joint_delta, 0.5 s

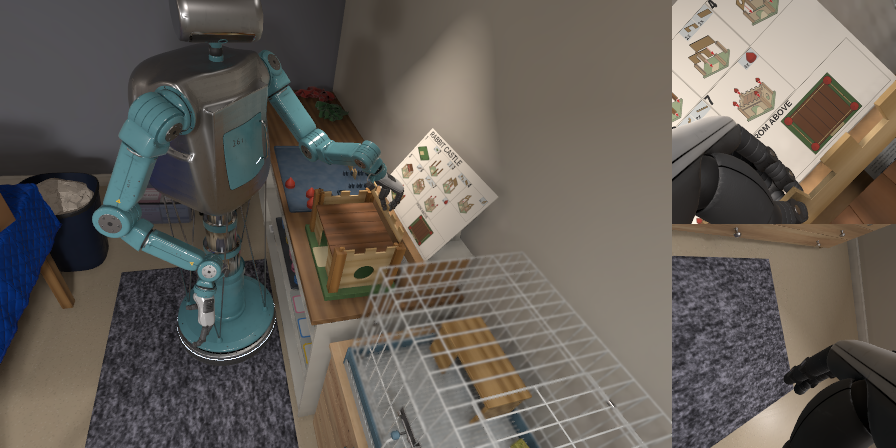R joints -22 22 -16 94 -15 -76 52, 156 -361 732, -53 -18 -83, 74 -57 -35, 96, tips 15 -12 123, 21 106 124, 4 106 125. L joints 44 2 -30 82 -13 -98 55, 579 151 1056, 4 4 -100, -83 -55 -5, 0, tips 16 -38 124, 21 -54 125, 4 -53 125. Torso joints 449. Base. Camera 678 -838 1774, -20 73 -65, 91 38 15

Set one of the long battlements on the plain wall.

Rt500500500m500500500 L494503498498497503500499t501482493i499510496m500507496 B500500500
